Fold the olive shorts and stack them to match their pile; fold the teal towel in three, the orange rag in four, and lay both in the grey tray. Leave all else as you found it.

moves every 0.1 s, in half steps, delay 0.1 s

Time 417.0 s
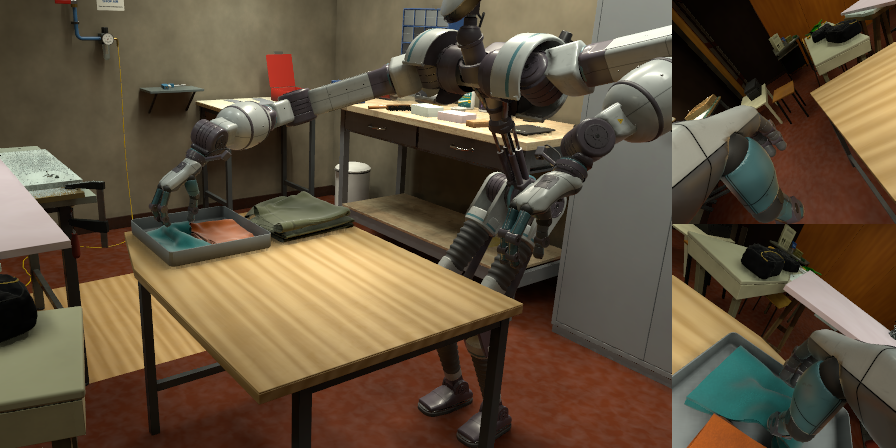C519 R392644695499600499423498436057t522520653i530597654m506597654e471579812 L597613552493600495577509563080t521492653i530392655m505392655e715508611

R507456525500474498500t500494500
R507460523500472498500
R504466522500472498500
R504468518500470498500
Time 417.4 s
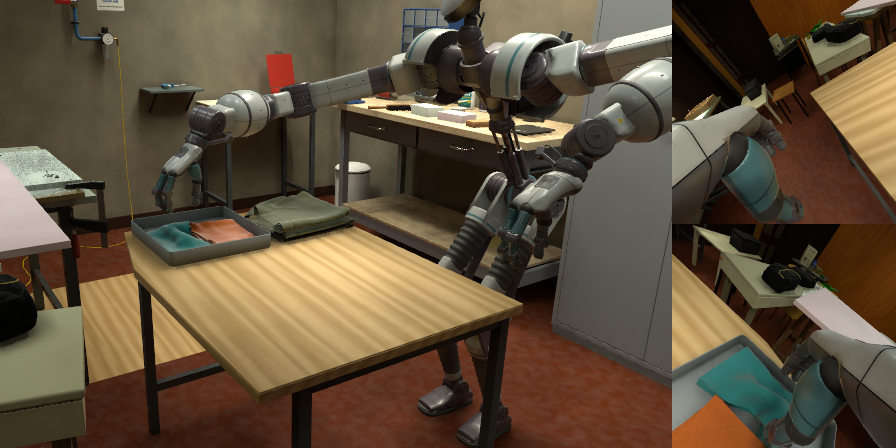C519 R394635700499600500437499423075t521511653i530606655m506606654e471574818 L597613553493600495577509563080t521492653i530392655m505392655e715508611

R504472518500470498500
R504472518500470498500
R504476518500472498500
R504478516500472498500
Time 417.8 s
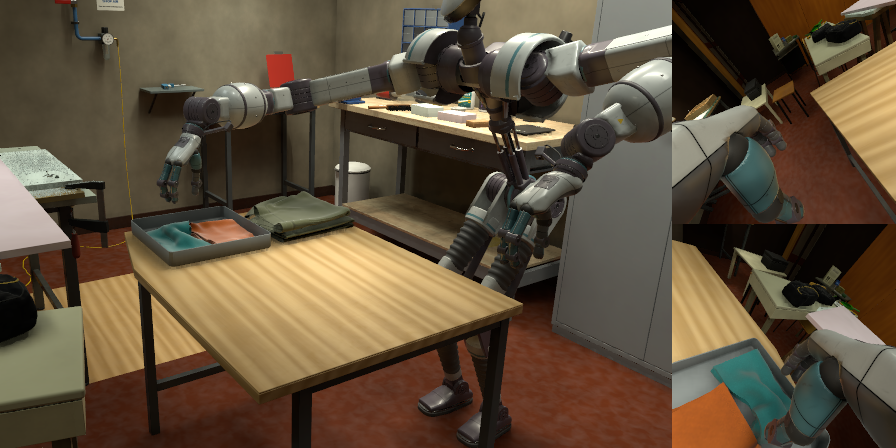C519 R395629704499600500455499411075t521510653i530606654m506606654e471572821 L597613552493600495577509563080t521492653i530392655m505392655e715508611

R503482514500474498500e496490500
R503484512500474500500
R503488512502476500500
R503490510502480498500
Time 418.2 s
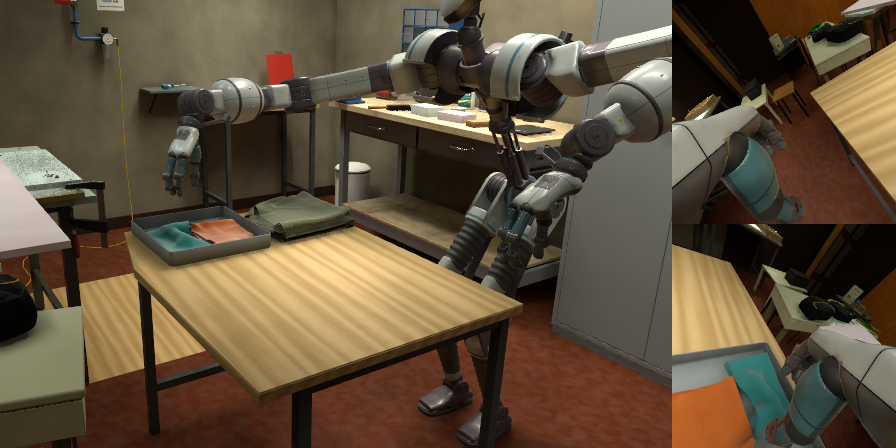C519 R396624707499600499474499404075t521510653i530606654m506606654e471571821 L597613553493600495577509563080t521492653i530392655m505392655e715508611

R503494508500482498500
R503498506500482500500
R501500506500488500500
hold
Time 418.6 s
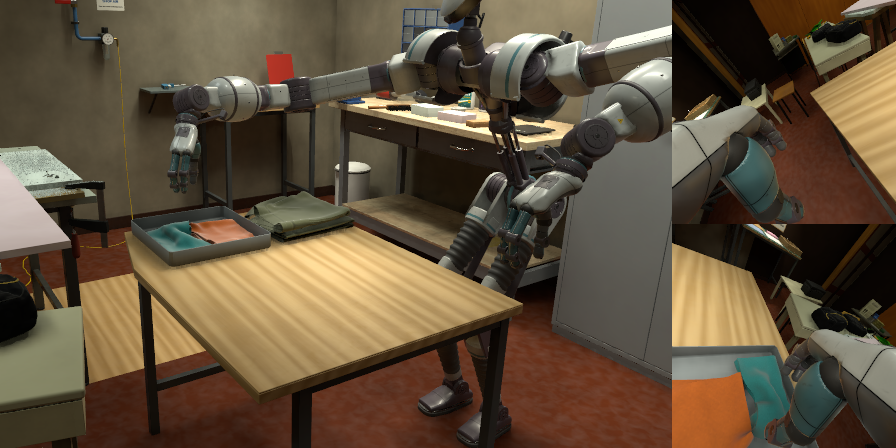C519 R397623709500600500488500401075t521510653i530606654m506606654e470571820 L597613552493600495577509563080t521492653i530392655m505392655e715508611

hold
hold
R488504499502498500500
R474508499500494500500
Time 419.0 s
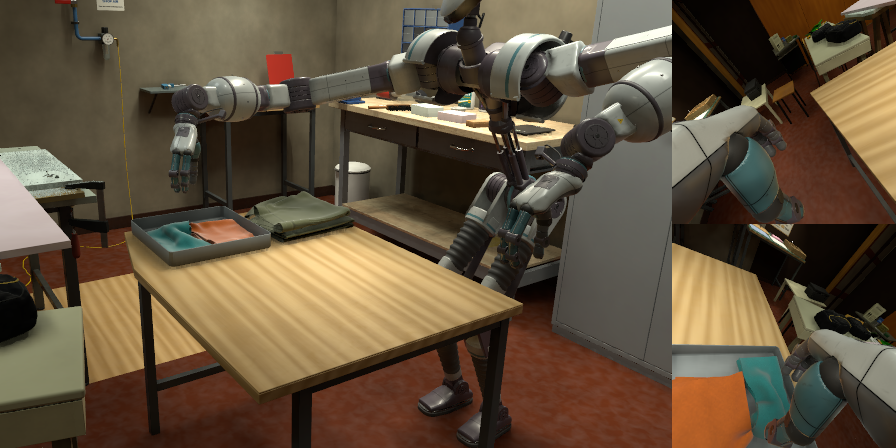C519 R397623709500600500490500401075t521510653i530606654m506606654e470571820 L597613553493600495577509563080t521492653i530392655m505392655e715508611

R464510498500492500500
R460514498500490500500
R456514499500488500500
R452516499500488500500
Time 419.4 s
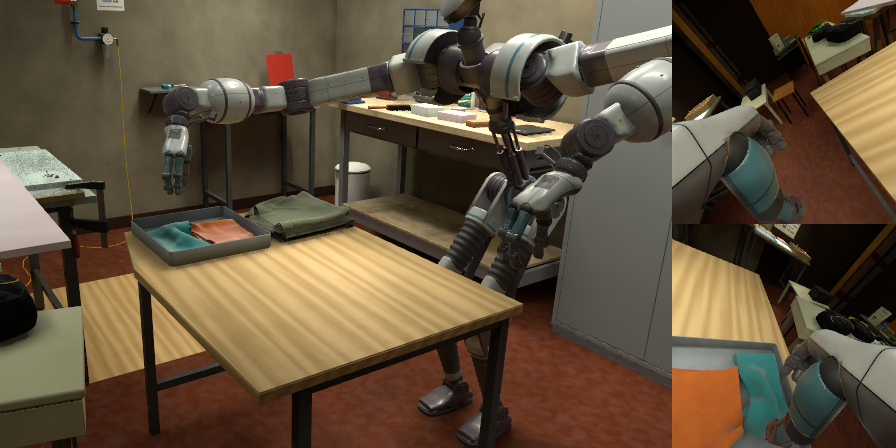C519 R390625709500600500496500400075t521510653i530606654m506606654e469572812 L597613553493600495577509563080t521492653i530392655m505392655e715508611

R448516500502488502500
R447516498502488502500
R447514498502488502500
R450516499502490502500
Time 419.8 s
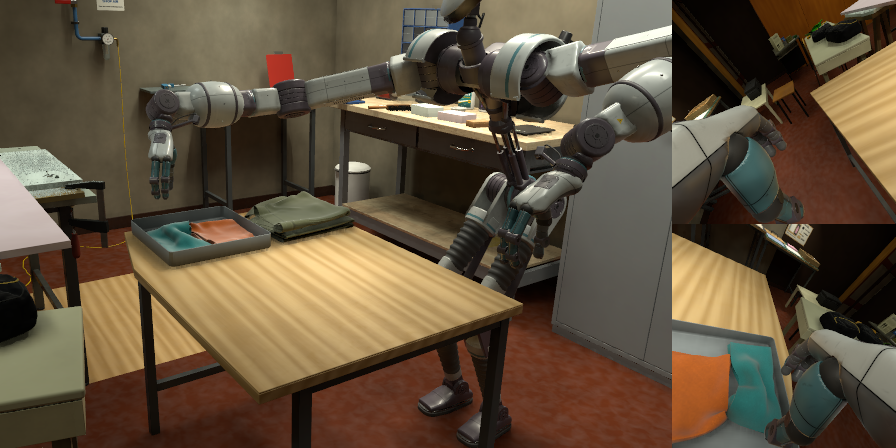C519 R379628709500600499505499400075t521510653i530606654m506606654e466571797 L597613553493600495577509563080t521492653i530392655m505392655e715508611

R462512498500492502500
R474508499502494502500
R476506499502496502500
R480504498502496502500e505448383
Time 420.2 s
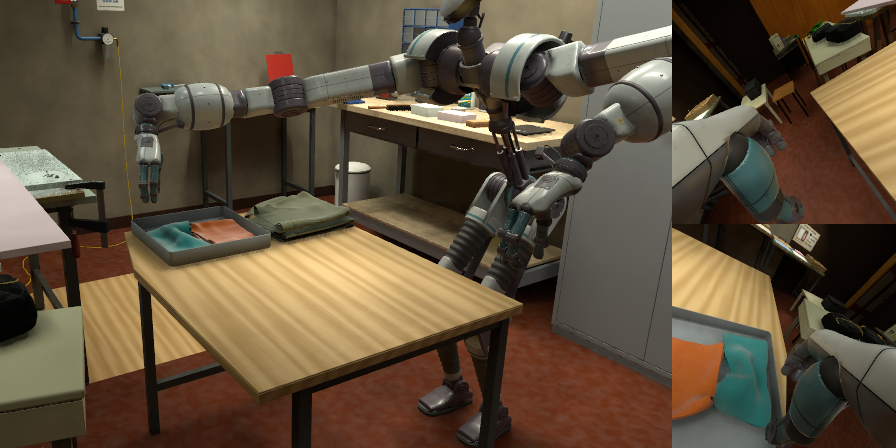C519 R371631709500600499511499401075t521510653i530606654m506606654e465567778 L597613552493600495577509563080t521492653i530392655m505392655e715508611

Re508454403
R498498498
hold
hold
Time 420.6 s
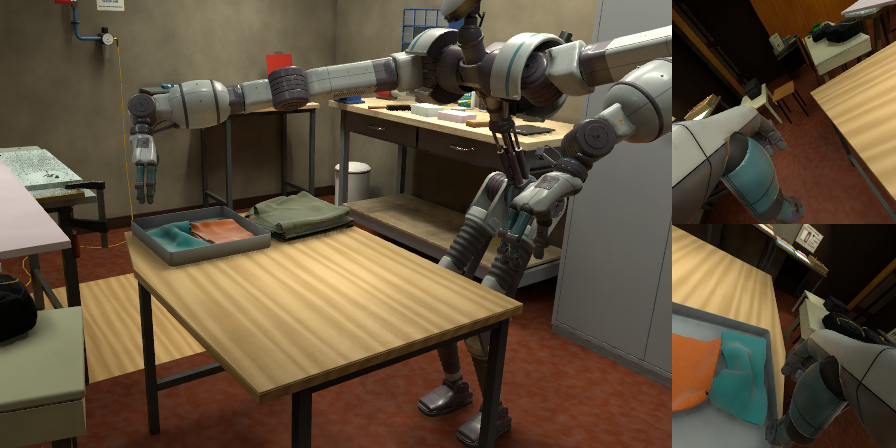C519 R369632709500600500513500401075t521510653i530606654m506606654e466559762 L597613552493600495577509563080t521492653i530392655m505392655e715508611

R498500502500500500500
hold
hold
hold
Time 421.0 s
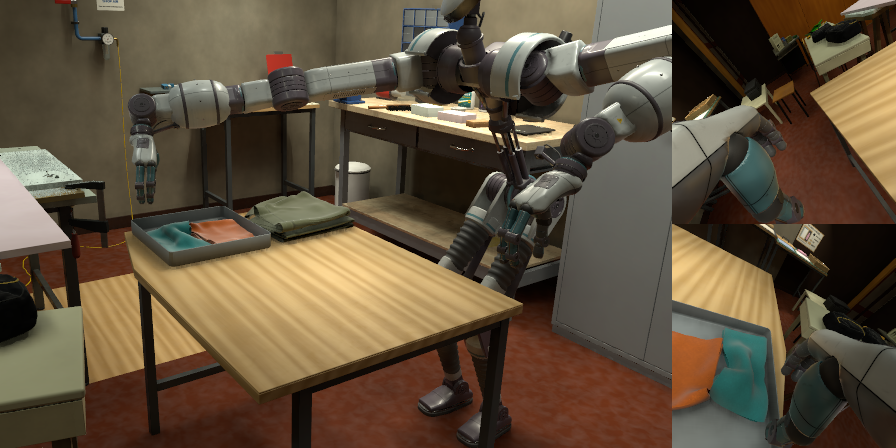C519 R369632709500600500513500401075t521510653i530606654m506606654e466559762 L597613553493600495577509563080t521492653i530392655m505392655e715508611

R500508502500500502500t500503500i500497500m500498500e493526547
R509514507498498504500t500507500i500494500m500494500
R517524512496496504500t500510500i500491500m500491500
R519520512494496505500t500511500i500490500m500490500
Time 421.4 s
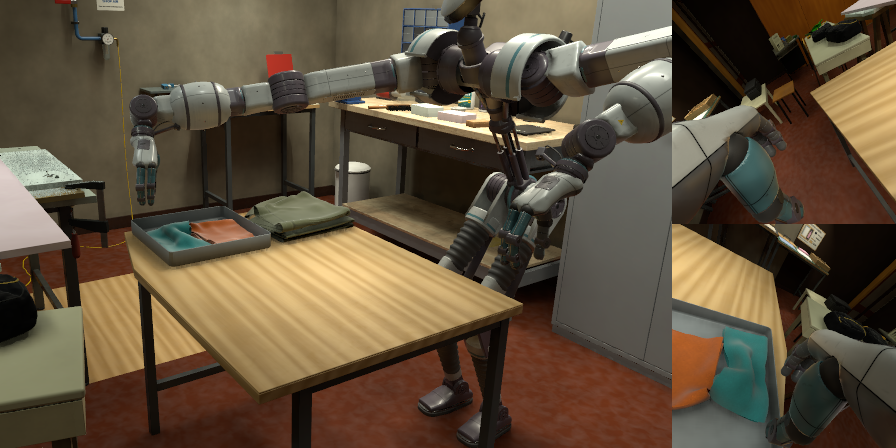C519 R369634709499600501514501401070t522513653i530603654m506604654e465564771 L597613552493600495577509563080t521492653i530392655m505392655e715508611

R521524510494498505500t500510500i500489500m500489500
R519526508495498507500t500509500i500490500m500489500
R517530508495496509500t500502500i500495500m500496500
R513534509495496507500t500502500i500497500m500496500
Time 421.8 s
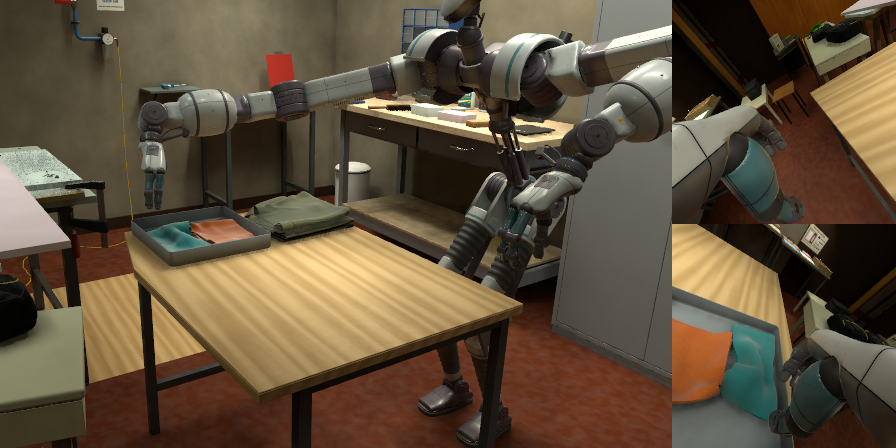C519 R373638711494600498516499401044t522526653i530589655m506590654e466572788 L597613552493600495577509563080t521492653i530392655m505392655e715508611

R511536509497496506500m500499500
R508534503496496504500t501511498i500493499m500496499
R506532503t500502500i500499500m500499500
R504532502t500506499i500496499m500498500
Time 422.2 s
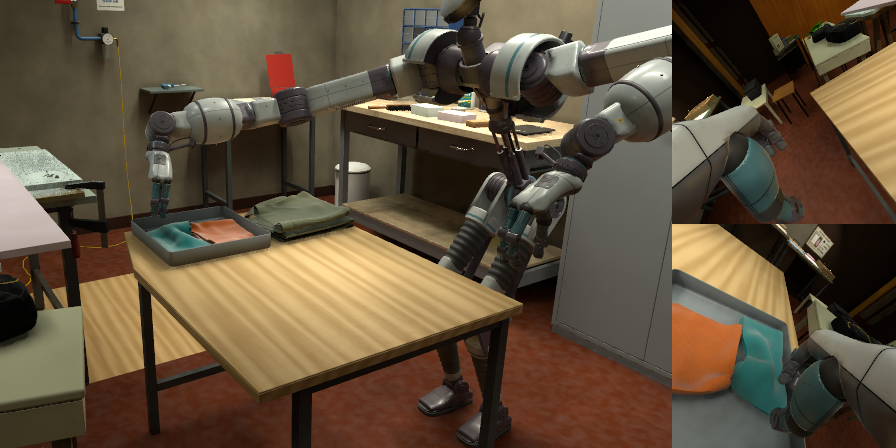C519 R375646713489599495519497402036t522530653i530585654m506586654e468578794 L597613553493600495577509563080t521492653i530392655m505392655e715508611

R502532502t499497501i500503501m500501501
R500528502500500502500
R500524500
R502520500i500501500
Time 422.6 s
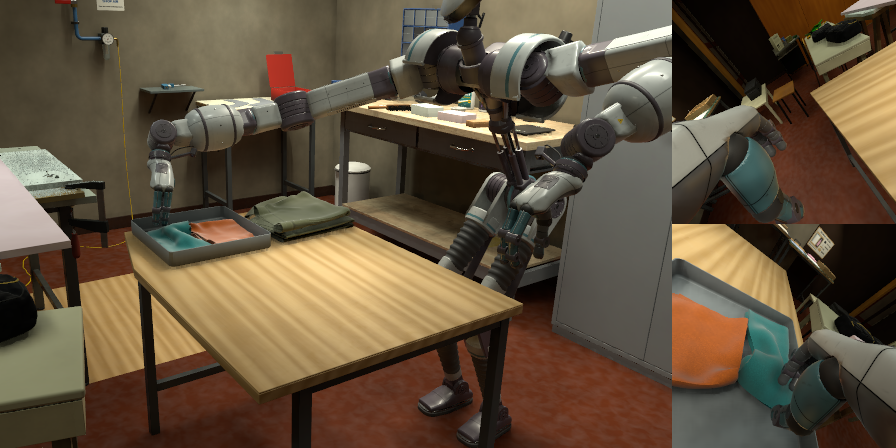C519 R376652713489599495519497402034t522531653i530585655m506586655e469581793 L597613552493600495577509563080t521492653i530392655m505392655e715508611

R502512500
hold
hold
R498504500
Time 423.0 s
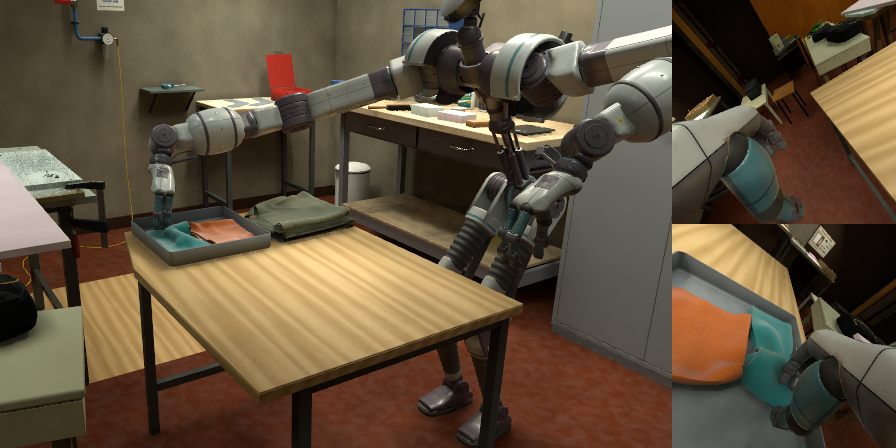C519 R376655713489599495519497402036t521530654i530586655m506586655e469582793 L597613552493600495577509563080t521492653i530392655m505392655e715508611

R498506500
R500508502
R500510504
R498510504
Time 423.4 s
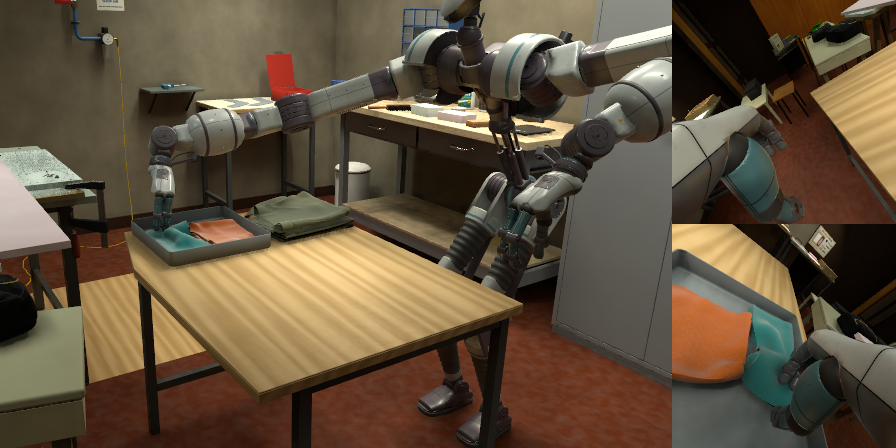C519 R376656713489599495520497402036t521530654i530586655m506586655e469583792 L597613552493600495577509563080t521492653i530392655m505392655e715508611

R498510502
R498510502
R500512502
R500510502
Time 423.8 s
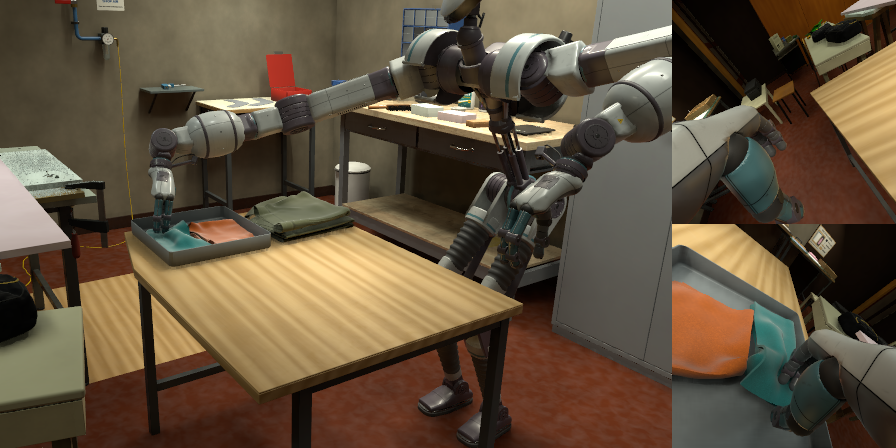C519 R376658714489599494519497402036t521530654i530586655m506586655e470583791 L597613552493600495577509563080t521492653i530392655m505392655e715508611

R500510502
hold
R500508502
Ri501500500
Rm499500500
hold
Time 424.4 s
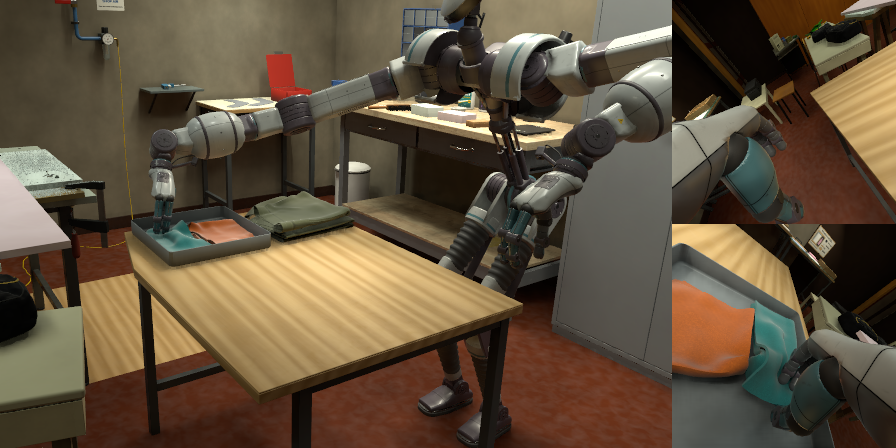C519 R376659714488599494519496402036t521530654i530586655m506586655e470584791 L597613553493600495577509563080t521492653i530392655m505392655e715508611

hold
R500508502498500498500i500499500
R498508502494500497500
R498508502491500495500
R500508502492500497500t500501500i500499500m501499500
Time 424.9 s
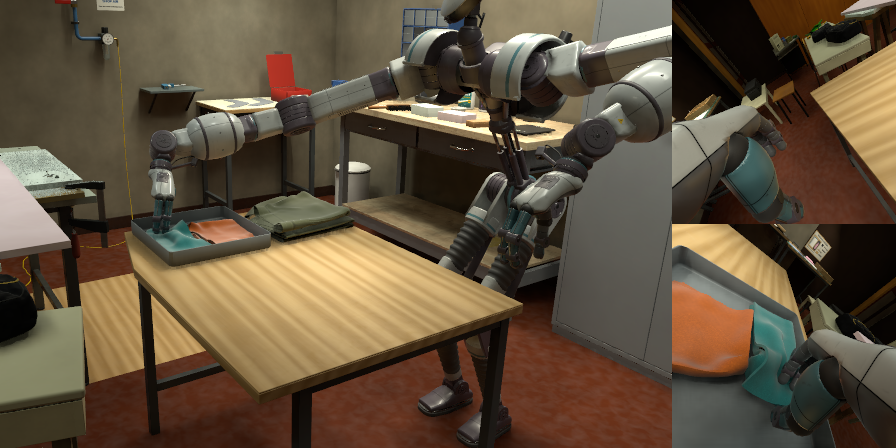C519 R376659714490599490519492402036t521530654i530586655m505586655e470584791 L597613553493600495577509563080t521492653i530392655m505392655e715508611

R500510502492500497500i500499500
R500510502492500497500t500503500i500498500m500498500
R500508500494498497500m500499500
Rt500508498i500495499m500498499
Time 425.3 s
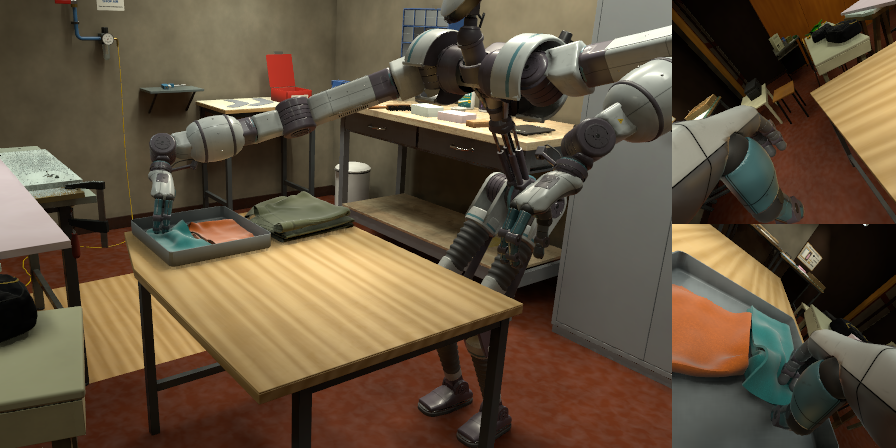C519 R376659714492598483519485403032t521532654i530584654m506584654e470585789 L597613553493600495577509563080t521492653i530392655m505392655e715508611

R500506498498500500500t500502500i500498500m500497500
Rt500504499i500498500m500499500
R500504502498500498500t501513497i500491498m500496499
R500504502498500498500t503526492i500483495m500492497
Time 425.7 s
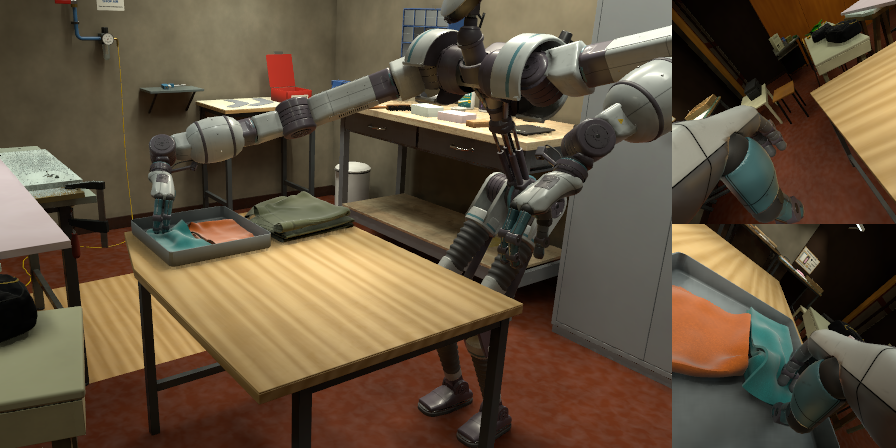C519 R376659714493598481519483403025t522537653i530582654m506582654e470586788 L597613553493600495577509563080t521492653i530392655m505392655e715508611

Rt503526491i500482494m500490497
R500506500498500500500t502519493i499486495m500492498
Rt501514495i499487496
Rt501515494i499486496m501495499
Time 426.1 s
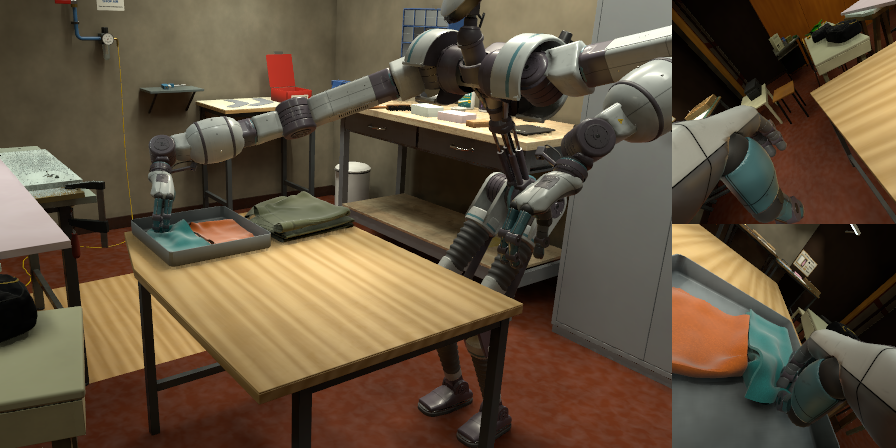C519 R376659714493598479519481404001t523553649i530575652m506575652e470586788 L597613552493600495577509563080t521492653i530392655m505392655e715508611

R500504500i500485495m501494498
Rt502517493i500483494m500493498
Rt502518493m500493498
hold
Rt502519492i499482494
Rm500493498
hold
Rt502520491i500481493m501493497
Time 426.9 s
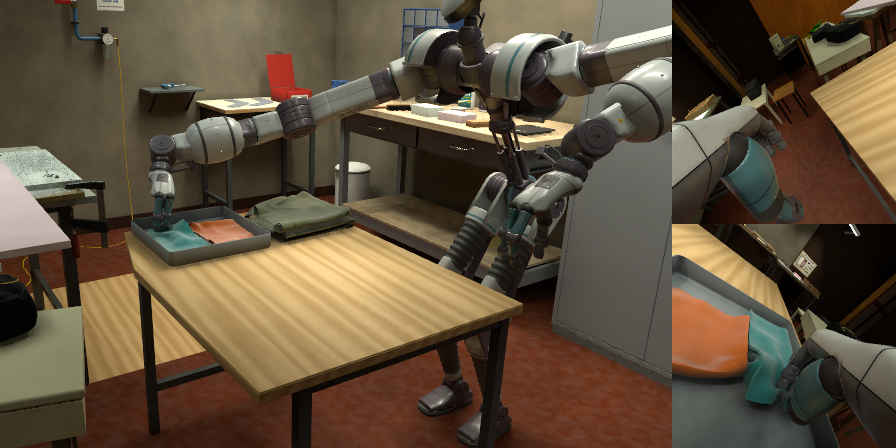C519 R376659714493598479519481404000t522552650i529573654m506572653e471586788 L597613553493600495577509563080t521492653i530392655m505392655e715508611

Rt502521491m501493497
hold
hold
Rt502521491m500493497
Ri500481493
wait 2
Rt502522490i499481492m501493497
R500504502
R500500502504498502500
R500496502506498503500
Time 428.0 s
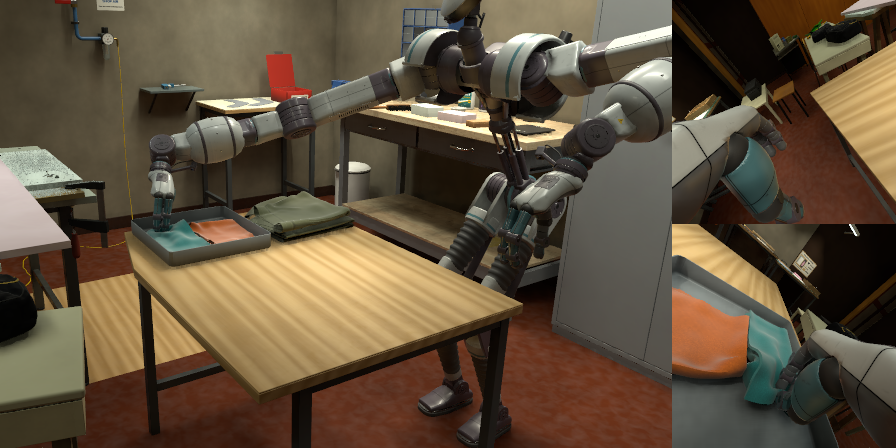C519 R376659714493598479519481404000t523552650i530573654m506570653e470586788 L597613553493600495577509563080t521492653i530392655m505392655e715508611

R500490500506498503500
R500488502507496505500
R498484500507496505500
R498482500507496505500
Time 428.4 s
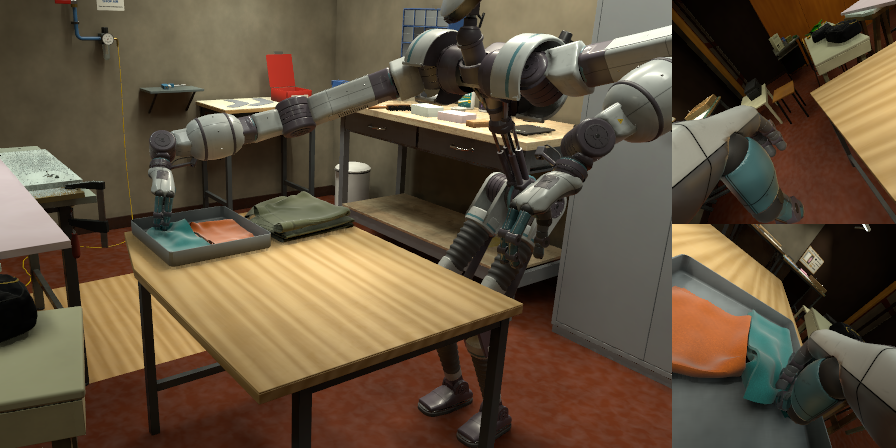C519 R375657714490598484522486403000t523552650i530573654m506570653e470585791 L597613553493600495577509563080t521492653i530392655m505392655e715508611

R500478500507496505500
R500480502507496507500
R498480502507496507500
R498480502507494505500
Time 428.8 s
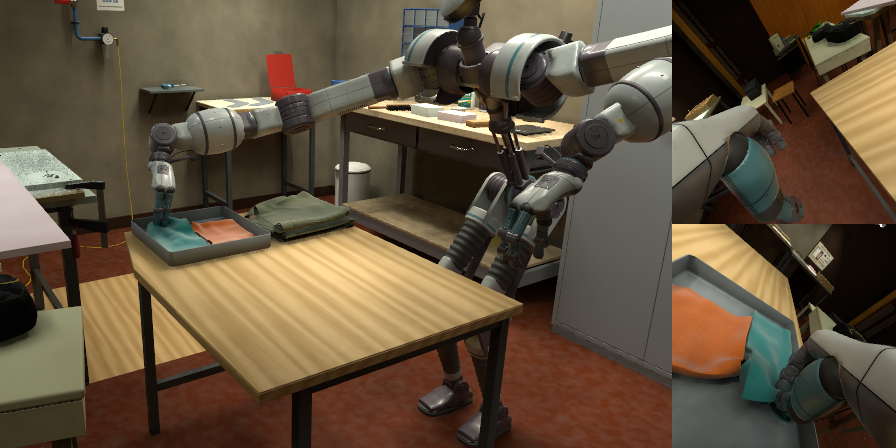C519 R375652715486598488525492403000t523552650i530573654m506570653e470583794 L597613552493600495577509563080t521492653i530392655m505392655e715508611

R500480502507494505500
R500480502507494507500
R498482504509496507500
R498482504507496505500
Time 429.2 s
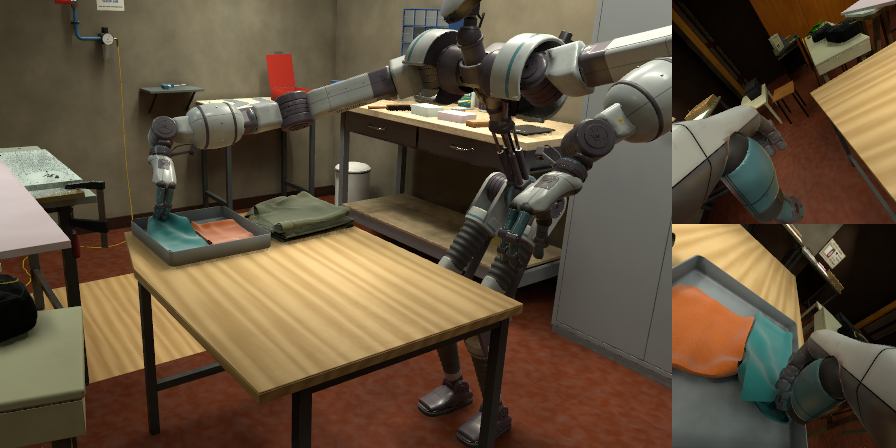C519 R375648715482598493529499404000t523552650i530573654m506570652e469581796 L597613552493600495577509563080t521492653i530392655m505392655e715508611

R500484504507496505500
R500486504505496506500
R500488504504496504500
R500492502504496502500
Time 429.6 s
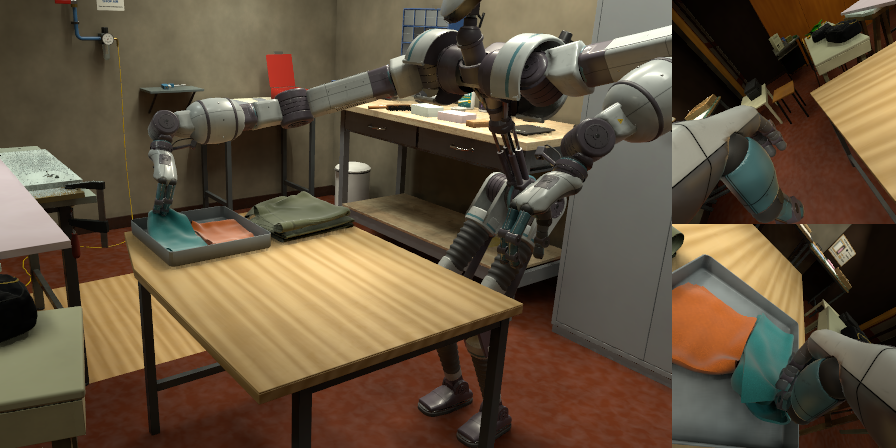C519 R374645716478597497532504405000t523552650i530572654m506569652e469579798 L597613552493600495577509563080t521492653i530392655m505392655e715508611

Re498490498
R498498500
R498498502
hold
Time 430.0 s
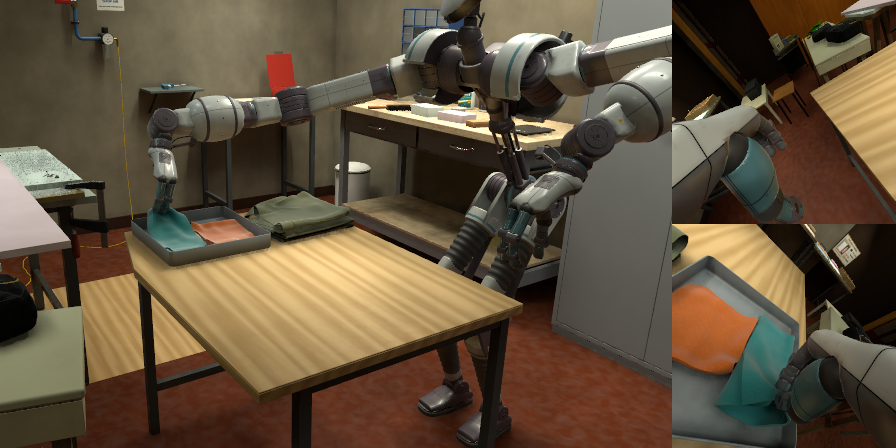C519 R374644717477597498533505406000t523552650i530572654m506569652e468578798 L597613552493600495577509563080t521492653i530392655m505392655e715508611

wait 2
R500504502502500502500
R500508504
R500512504504498504500
R501514506506498503500
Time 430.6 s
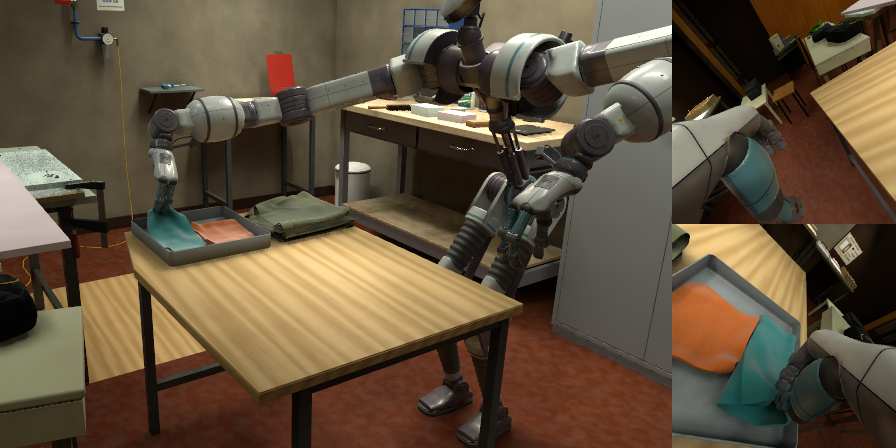C519 R374645717477597499533507406000t523552650i530572654m506569652e468578798 L597613552493600495577509563080t521492653i530392655m505392655e715508611

R501514506506498503500
R501516506507496505500
R500518504507496505500i499481493
R500518504508498503500
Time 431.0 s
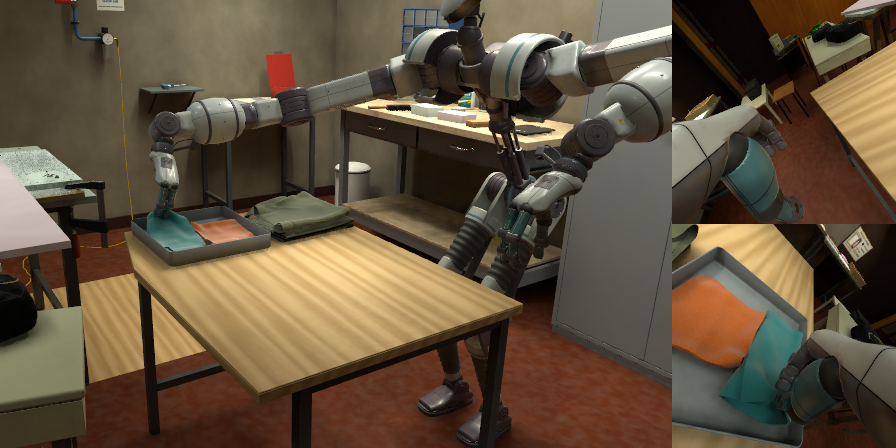C519 R374648719474596503535512407000t523552650i530572654m506569652e468578799 L597613552493600495577509563080t521492653i530392655m505392655e715508611

R500518504508498503500
R500518504509496505500t502523490i499481492m500494497
R500518504507496505500m500494498
R500516504507496505500
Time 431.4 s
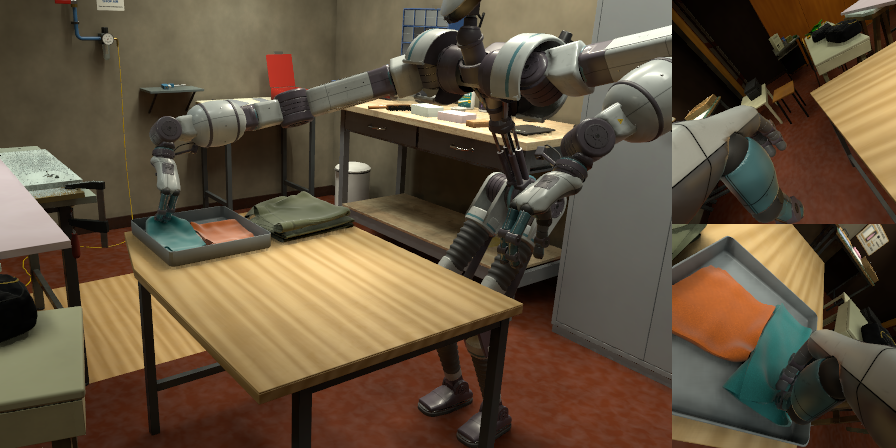C519 R374652720471595508536518409000t523552651i529572654m506569652e469579798 L597613552493600495577509563080t521492653i530392655m505392655e715508611

R500516504506498503500t502524490i500480492m500494498
R500516502506498503500
R500514502506498503500m500494497
R500512502504498504500m500493497
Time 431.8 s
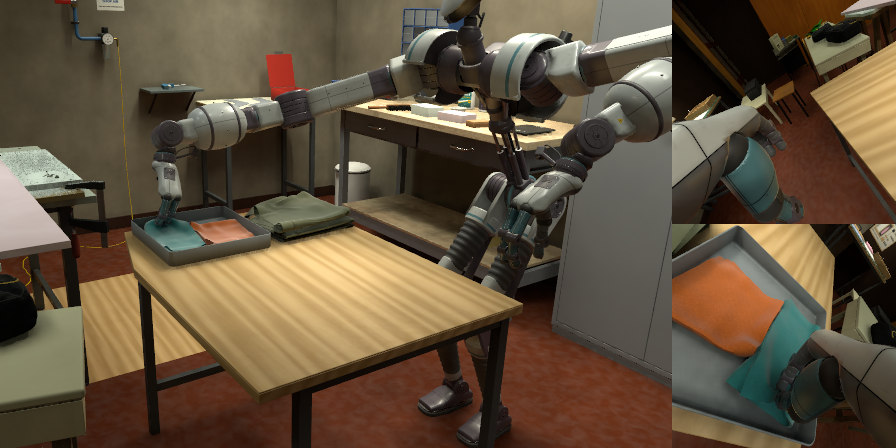C519 R374655721468594511538524410000t523552651i529572654m506568653e469580797 L597613553493600495577509563080t521492653i530392655m505392655e715508611

R500506500t502524489i500479492
Rm501493497
Rt502525489
hold
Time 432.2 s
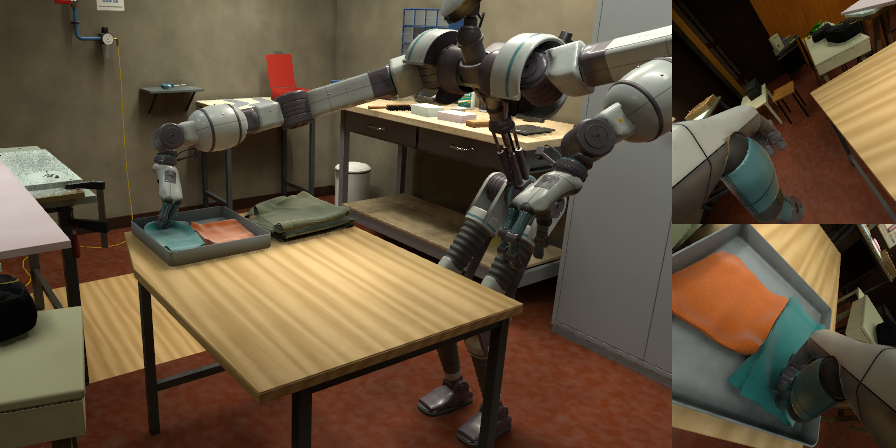C519 R374657721466593513538526411000t523552651i530572655m506568653e469580797 L597613553493600495577509563080t521492653i530392655m505392655e715508611

hold
R504500502m500493497
R506500503
R509500505
R509500505
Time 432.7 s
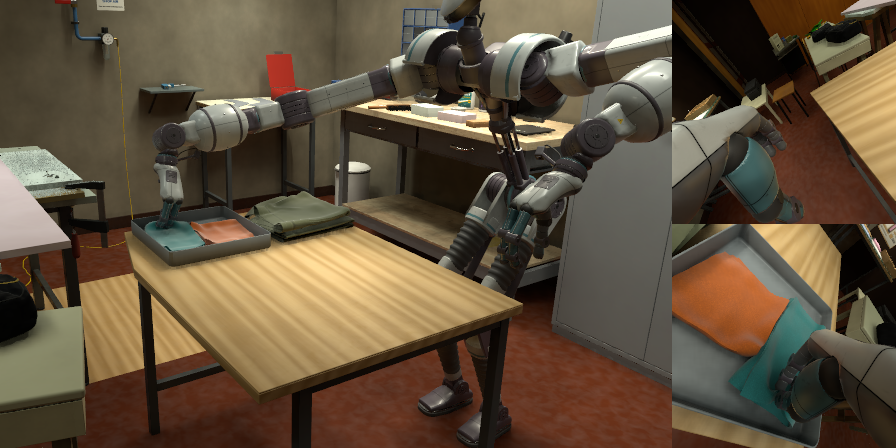C519 R375657721466593513538526411000t523552651i530571655m506567653e469580798 L597613552493600495577509563080t521492653i530392655m505392655e715508611

R509500505
R506500503
R504498502
hold
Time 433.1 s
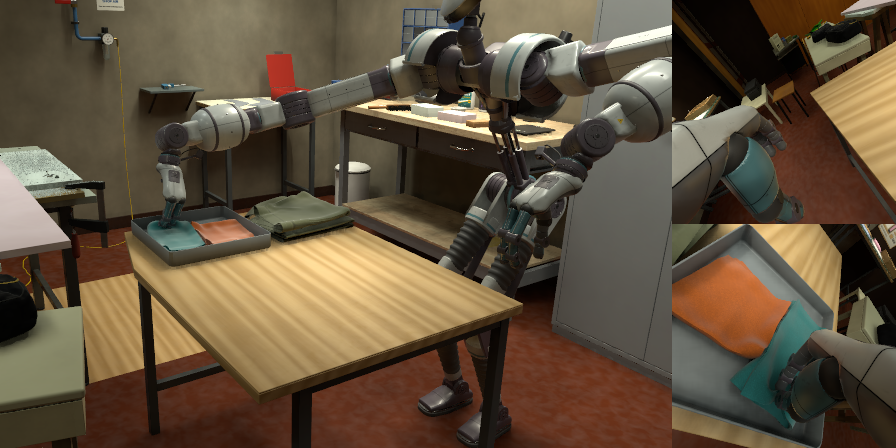C519 R377657722466593513538526411000t523552651i530571655m506567653e469581801 L597613553493600495577509563080t521492653i530392655m505392655e715508611

R500500500
Re498492500
hold
Ri499479492
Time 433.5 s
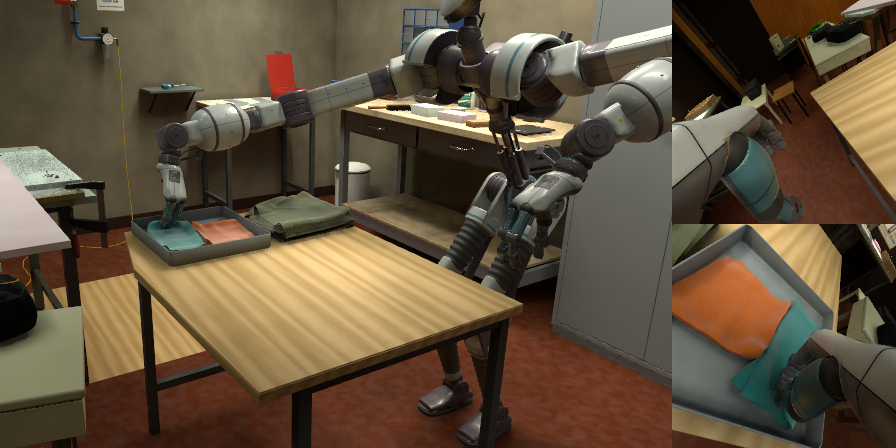C519 R377656722466593513538526411000t523552651i530571655m506567653e469580801 L597613553493600495577509563080t521492653i530392655m505392655e715508611

hold
Rt502526489m501493497
Rt502525489i497481492
Rt500515494i497487495m501497499
Rt499501499i498496498m500502500
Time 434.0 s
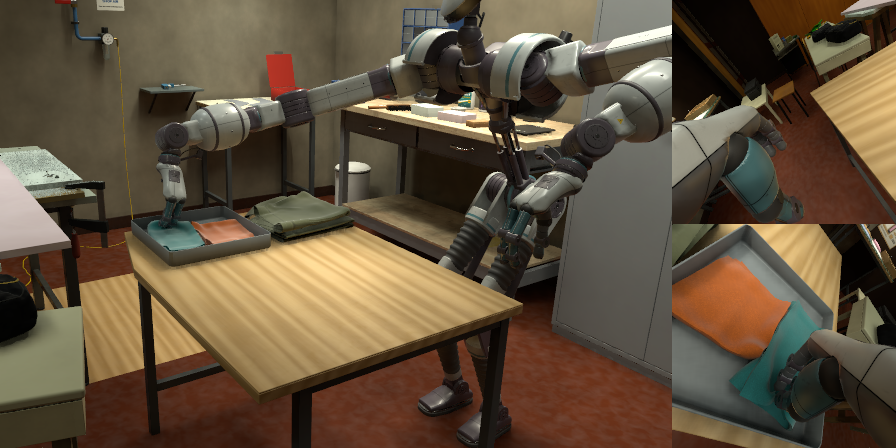C519 R377656722466593513538526411000t523552652i531570655m506567653e469580801 L597613552493600495577509563080t521492653i530392655m505392655e715508611

Rt499492502i500501500m500505502
R500500500t499492502i500502500m500505502
Rt499493501m500504501
Ri500502500
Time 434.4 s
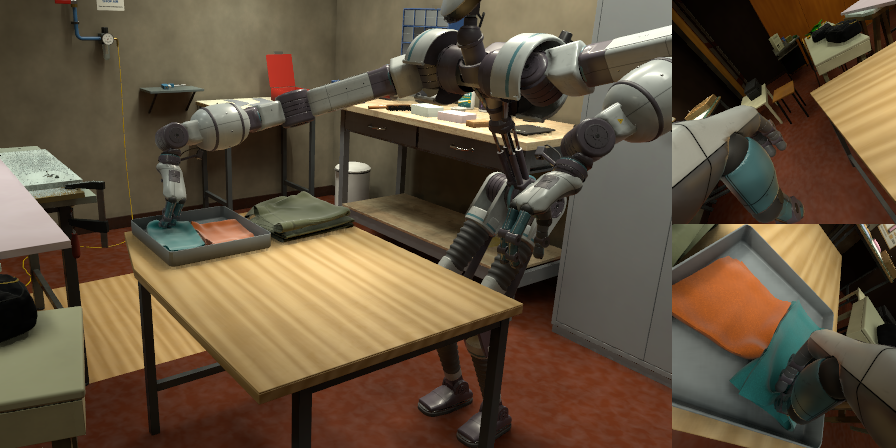C519 R377656722466593513538526411005t521546653i530571655m506571655e469580801 L597613553493600495577509563080t521492653i530392655m505392655e715508611

R500498500t500498500i500502500m500502500
hold
hold
Rt500498500i500502500m500502500
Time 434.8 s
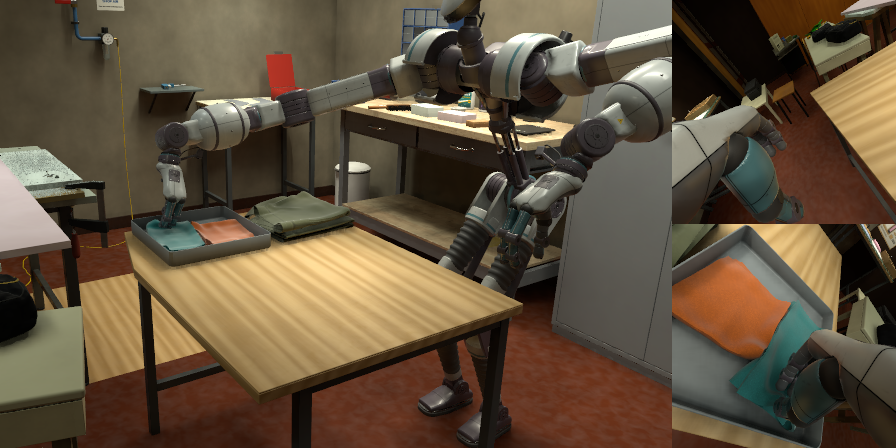C519 R377656722466593513538526411013t521541653i530574655m506575655e469580801 L597613553493600495577509563080t521492653i530392655m505392655e715508611

Ri500502500
hold
R500498500
Rt500498500i500502500m500502500
Ri500503500
hold
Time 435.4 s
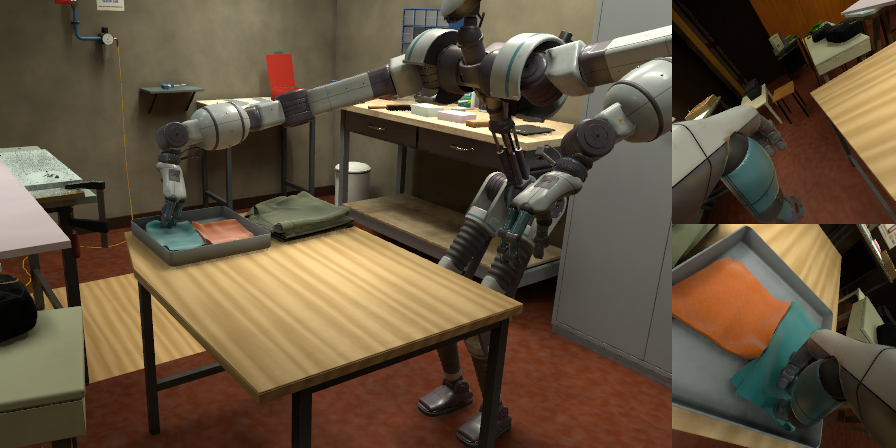C519 R377656722466593513538526411017t521539653i530576655m506577655e469580802 L597613553493600495577509563080t521492653i530392655m505392655e715508611

hold
Rt501498500i500501500m500502500
R502498498t501497500i500502500
Rm500502500
Rt500499500
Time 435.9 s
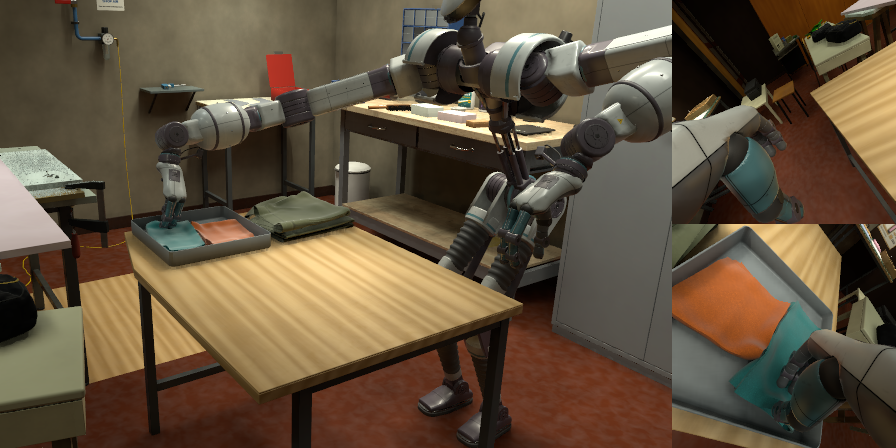C519 R377656722466593513538526411023t522536653i530579655m506579655e469580802 L597613553493600495577509563080t521492653i530392655m505392655e715508611

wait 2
R500498500t500498500i500502500m500502500
R500488500500502498500t500497500i500503500m500503500
R500478500498502496500
R500470498496504496500
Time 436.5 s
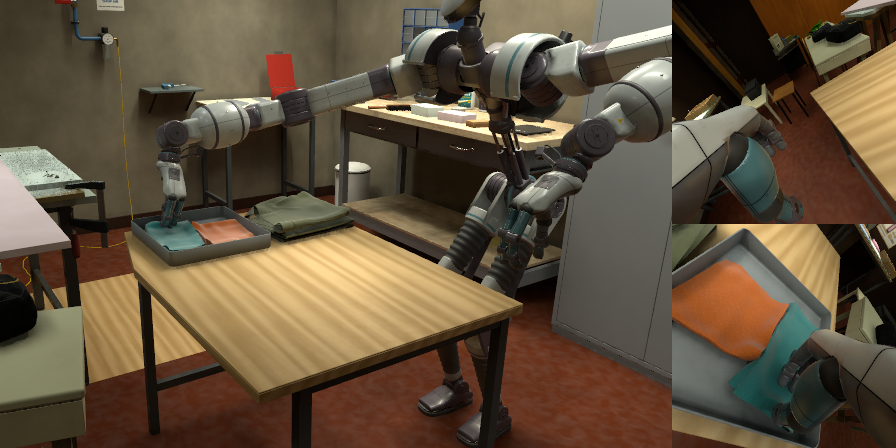C519 R377654722467594513537525411028t521534653i530582655m506582655e469579802 L597613553493600495577509563080t521492653i530392655m505392655e715508611

R500468498495504494500
R502464496497506494500
R501462494495508492500
R497462492493510493500
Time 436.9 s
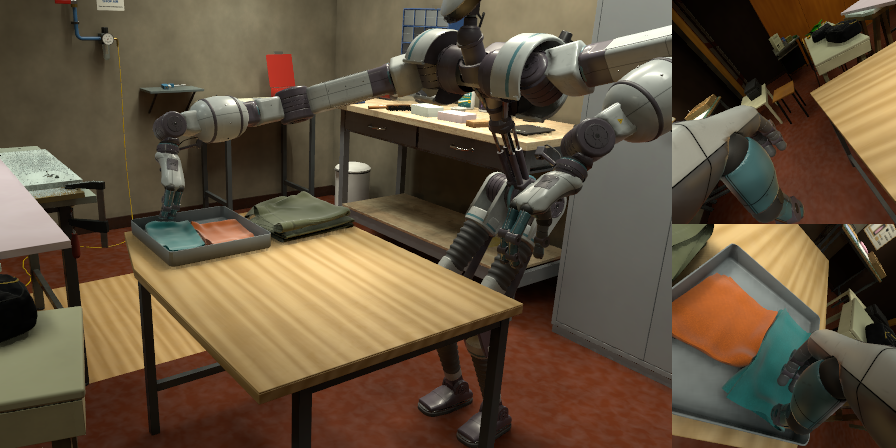C519 R377647721471595511535521409030t521533653i530583655m506583655e469577803 L597613553493600495577509563080t521492653i530392655m505392655e715508611

R495462492493512491500
R493462489493512491500
R489462487493512491500
R484464486493514493500
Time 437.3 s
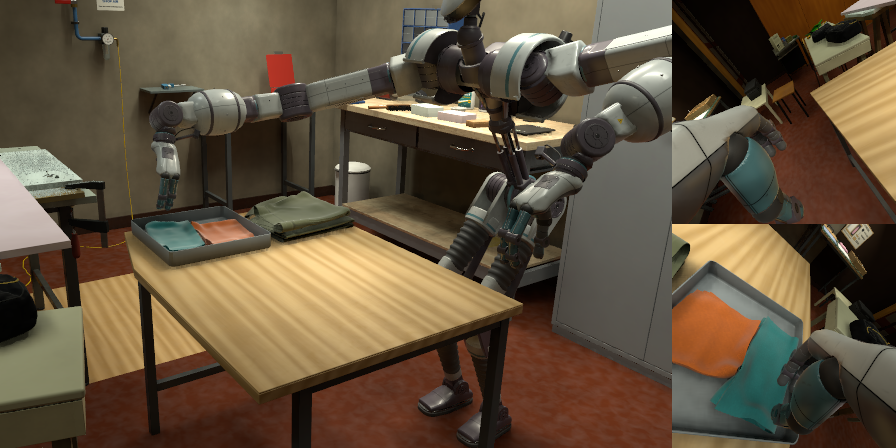C519 R376639719478597508528514405030t521533653i530583655m506583655e468575802 L597613553493600495577509563080t521492653i530392655m505392655e715508611

R484466484493514493500
R484470482493512493500
R484472482493510493500
R484476486495508494500
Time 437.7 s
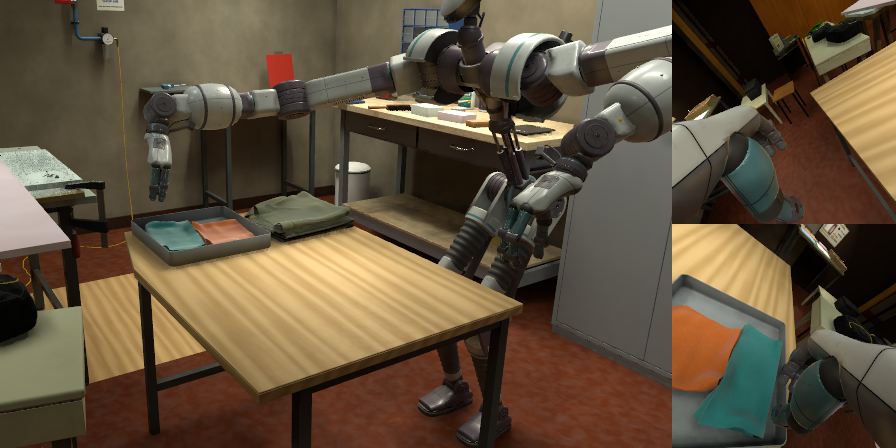C519 R373632715485599505520508402030t521533653i530583655m506583655e466572797 L597613553493600495577509563080t521492653i530392655m505392655e715508611

R489484489498506496500
R493492493
hold
R500500500
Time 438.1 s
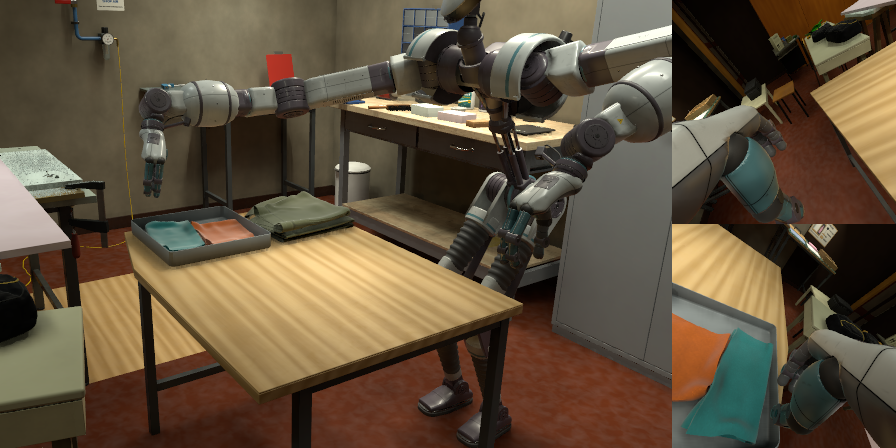C519 R371629713488599503516505401030t521533653i530583655m506583655e466570792 L597613552493600495577509563080t521492653i530392655m505392655e715508611

hold
R502496502t500499500i500502500m500502500e499494510
R509482505t500495500i500505500m500505500e498490522
R513468511t500492500i500508500m500508500e499490532
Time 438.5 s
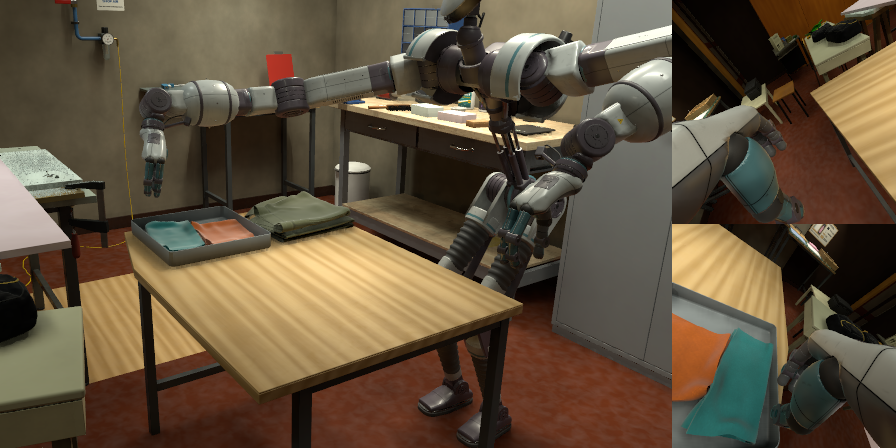C519 R372628713487599504516506402031t521532653i530584655m506584655e465570792 L597613552493600495577509563080t521492653i530392655m505392655e715508611

R520458514500498498500t500489500i500510500m500510500e500490536
R522456518t500489500i500511500m500511500e498488536
R524452518500498498500t500489500i500511500m500511500
R526450519500498496500t500489500i500511500m500511500
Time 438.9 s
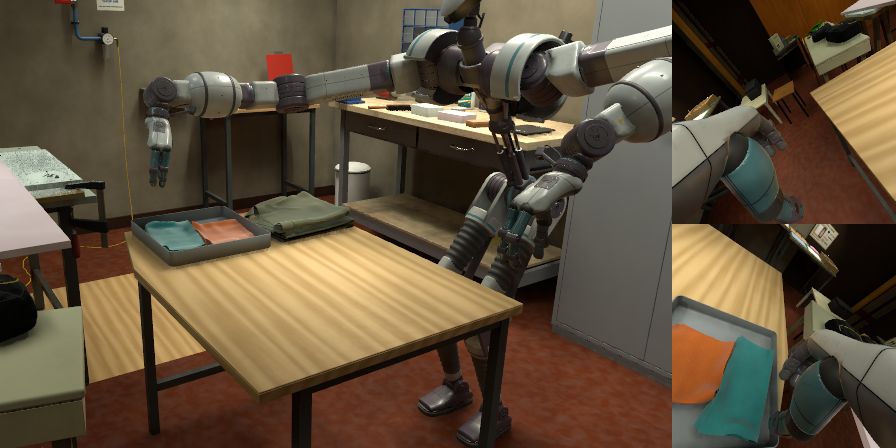C519 R376620716488599504517506402057t521520653i530597655m506597655e465567800 L597613553493600495577509563080t521492653i530392655m505392655e715508611

R533452523500496496500t500490500i500510500m500510500
R535452524500496496500
R539454526500496496500
R541458528500496496500
